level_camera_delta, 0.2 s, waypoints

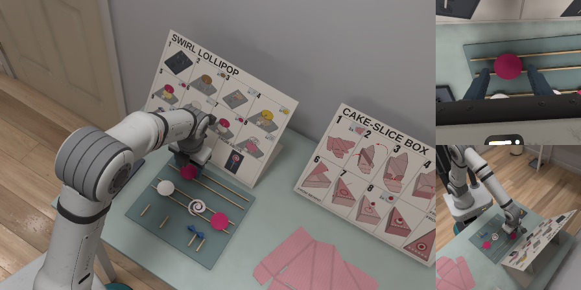R 7 1016 576, 0 100 0, 85 0 -52, 61. Camera 1053, 7 84 54, 100 -9 0

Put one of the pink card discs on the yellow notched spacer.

R499509500
